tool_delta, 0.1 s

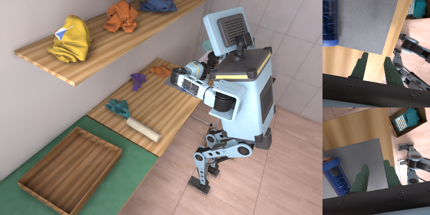R 496 1080 1498, 0 100 1, 86 0 -51, 33. L 398 1082 1337, 0 100 -1, 86 0 -51, 35. Base. Camera 1149, 7 69 72, 99 -10 0

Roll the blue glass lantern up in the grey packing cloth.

R509499521500499500499 L511499521500500500497 B500500500
